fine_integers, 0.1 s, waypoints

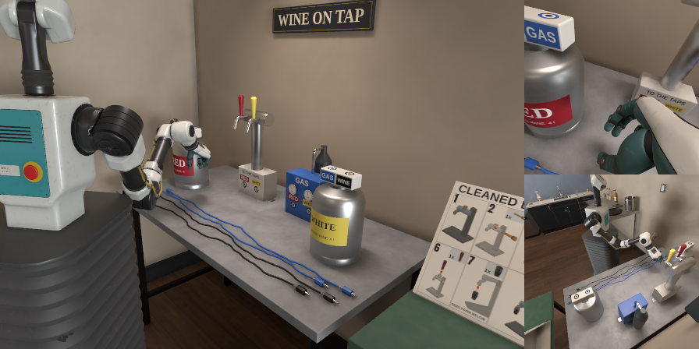R 651 -168 892, 25 34 -91, 75 -66 -4, 30, tips 15 24 125, 24 69 125, 6 69 125, -10 40 66, -21 39 59. Base. Camera -806 -658 1363, 94 13 -32, 14 -99 1
65079,-16784,89172,-26238,-11744,-5606,3007,1486,2425,12478,2355,6937,12539,648,6927,12536,-992,4001,6645,-2130,3924,5941,0,0,0

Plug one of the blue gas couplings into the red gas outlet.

65115,-16516,89191,-26265,-11739,-5681,2994,1488,2409,12479,2372,6859,12556,646,6946,12543,-978,4008,6686,-2094,3925,5919,710,4989,-21
